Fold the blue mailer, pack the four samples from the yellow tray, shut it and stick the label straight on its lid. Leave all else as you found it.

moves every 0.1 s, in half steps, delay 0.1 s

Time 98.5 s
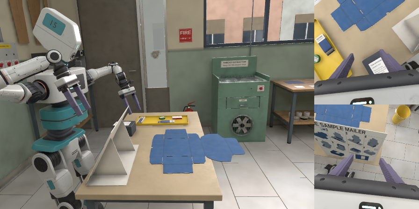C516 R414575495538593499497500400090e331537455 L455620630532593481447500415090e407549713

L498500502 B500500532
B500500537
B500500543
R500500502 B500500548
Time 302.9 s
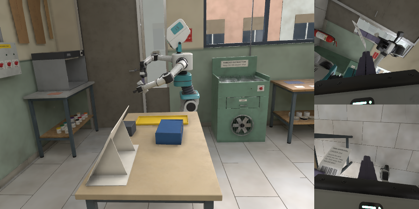C516 R455625859497598480514521597000e488546940 L464607831514500599444418508000e519580737

B496500496
B492500490
B486500482
L504498500 B479500475
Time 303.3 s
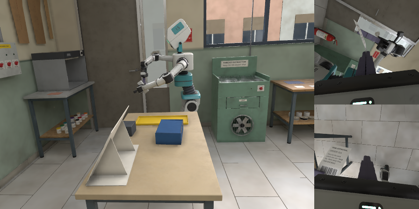C516 R457625862497598480516520597000e492546941 L466607833516500599444418510000e520580738

B473501469
B468501463
B464501456
R502500502 L500500502 B459502450
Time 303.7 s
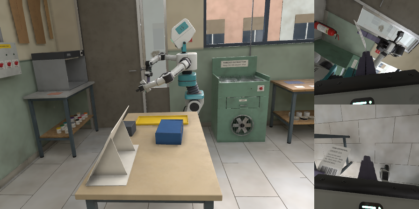C516 R470625872495598480525521594000e510546947 L476607843526500596445418515000e520580742

B455503445
B451503440
B447503435
B443503430
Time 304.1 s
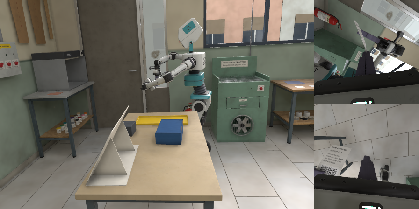C516 R491625885492598481539521590000e545546954 L492607856540500591448418523000e520580750

L502498500 B440504427
R500498500 B438505424
L500500500 B436505421
R500500500 B434505418
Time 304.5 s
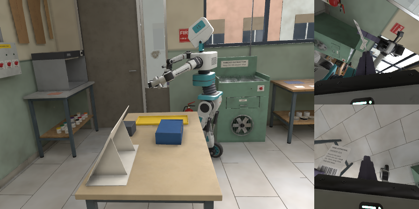C516 R528625900488598483560521577000e592546954 L522607871562500579455418536000e523580761

B432505417
B431505417
B431505416
B432506416
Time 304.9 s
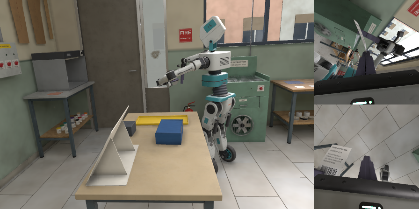C516 R569625905484598487578521559000e644546941 L556607878580500560466418546000e528580772

B433506417
B434505418
B435504420
B437504423
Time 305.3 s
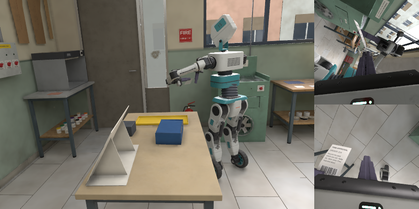C516 R610625900481598492590521538000e691546916 L590607877592500538478418553000e537580781

B439504426
B442504430
B446504434
B450503438
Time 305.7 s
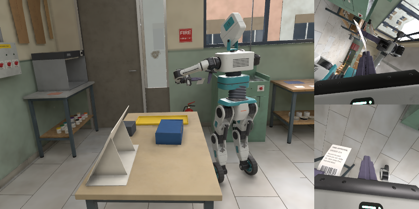C516 R643625886479598496596521517000e727546883 L619607868598500517490418556000e546580786

B454502443
L498500500 B458502449
R498500500 B463502455
B468501461
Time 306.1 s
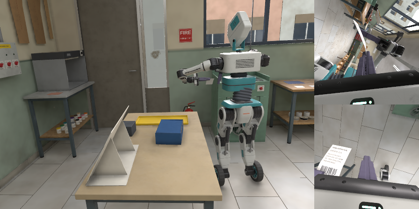C516 R666625871479598500598521501000e749546853 L639607858600500501500418557000e554580789

B473500467
B478500473
B484501480
R498500502 B490500487
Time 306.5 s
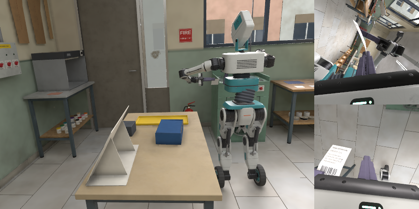C516 R677625862479598501598521492000e759546834 L649607851600500492505418557000e559580791

L496502501 B496500495
B497500499
B492500500
R498500498 B485500500
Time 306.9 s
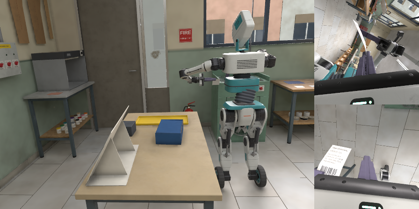C516 R679625860479598502597521490000e761546829 L651607849599500490506418557000e560580790

B477500500
B470500500
B464500500
B459500500
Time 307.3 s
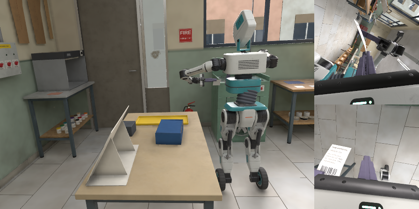C516 R679625851479598502597521490000e761546820 L651607840599500490506418557000e559580781

B454500500
B448500500
B443500500
B440500501
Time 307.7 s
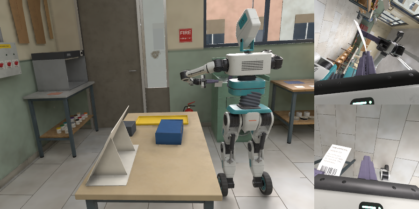C516 R679625828480598502597521490000e760546800 L651607817599500490506418557000e559580761

B436500501
L500500500 B433500500
B431500500
B430500500
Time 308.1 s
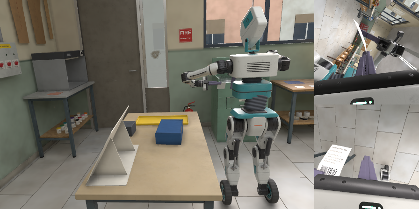C516 R678625799480598502597521490000e760546772 L650607789599500490506418557000e559580733

B428500500
B428500500
B428500500
B429500500
